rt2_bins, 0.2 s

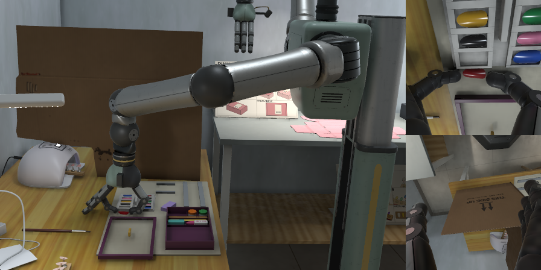R 278 -251 433, 0 0 -100, 0 100 0, 126, tips 0 -75 145, 23 74 147, 0 74 147, -23 74 147. L 613 243 7, 3 0 -100, -100 4 -3, 31, tips 0 25 129, 23 -103 129, 0 -23 131, -23 -99 132. Base. Camera 385 1426 565, 1 -96 -27, -100 -2 3

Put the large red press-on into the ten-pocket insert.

0 128 128 128 128 128 128 0 128 128 128 128 128 128 128 128 128 128 128 128 128 128 128 128 128 128 194 128 128 128 128 128 128 128 128 128 128 128 128 128 128 128
